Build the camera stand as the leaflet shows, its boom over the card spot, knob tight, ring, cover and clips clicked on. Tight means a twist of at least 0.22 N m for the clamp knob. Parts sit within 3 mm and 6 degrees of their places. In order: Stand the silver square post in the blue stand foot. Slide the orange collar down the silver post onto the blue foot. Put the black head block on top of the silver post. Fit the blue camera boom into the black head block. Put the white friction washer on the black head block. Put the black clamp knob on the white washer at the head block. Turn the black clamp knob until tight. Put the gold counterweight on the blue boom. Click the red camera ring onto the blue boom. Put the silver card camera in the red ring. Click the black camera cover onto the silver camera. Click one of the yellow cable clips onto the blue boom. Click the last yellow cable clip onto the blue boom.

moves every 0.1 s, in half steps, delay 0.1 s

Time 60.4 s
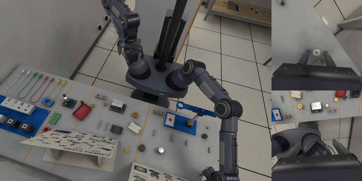C558 R505665411500600500404500529110e473620482 L621750254500600500547500412050e623655324

hold
L501500502500500500460
L501500502500500500460
L501500502500500500460
hold
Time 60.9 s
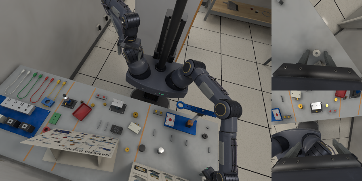C558 R505665411500600500404500529110e473620482 L621751254500600500547500412043e623656324

L499500503500500500464
hold
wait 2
L501482502500500500506
L500464504
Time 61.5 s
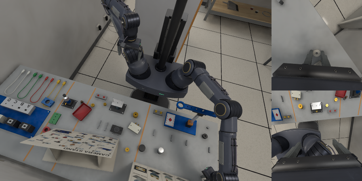C558 R505665411500600500404500529110e473620482 L621751255500600500547500412027e623656324

L498450512
L498446525500502500500
L497436545500508500500
L494424563500514500500
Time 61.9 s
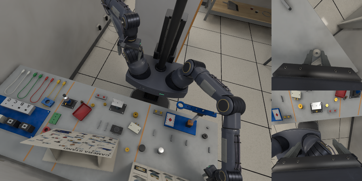C558 R505665411500600500404500530110e473620482 L621741258500600500546500411027e624643329

L493416575500518500500
L493416579502520499500
L492418577503522501500
L492420577503524501500
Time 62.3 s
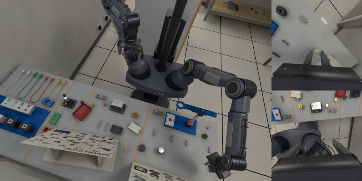C558 R505665411500600500404500530110e473620482 L620726271500600499536499407027e626628339

L490420578502526499500e522432576
L489420581502526499500
L491424580502526499500
L489424581501526502500
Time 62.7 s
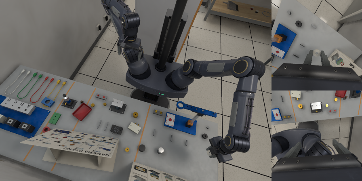C558 R505665411500600500404500529110e473619481 L618708289500600500517500401027e631610359

L488426584501526502500
L487428586502524499500
L485432587502524499500
L484436590502526499500
